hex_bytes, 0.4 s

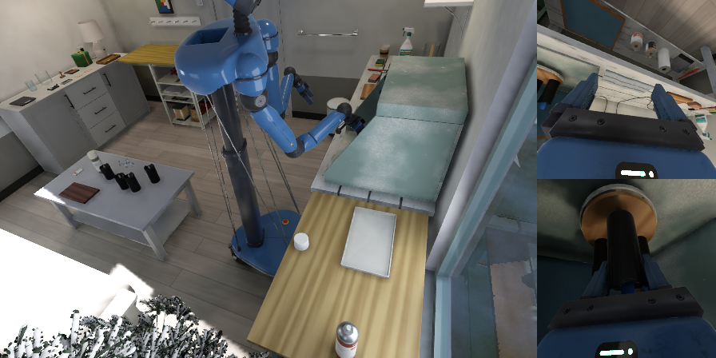R 404 954 1365, 54 83 17, -31 0 95, 55. L 168 943 1820, 56 82 -6, 11 0 99, 94. Base. Camera 1993, -8 66 75, 99 12 0

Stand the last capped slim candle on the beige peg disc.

7CB7FE8198107FB81B870800800800800800800000800800800
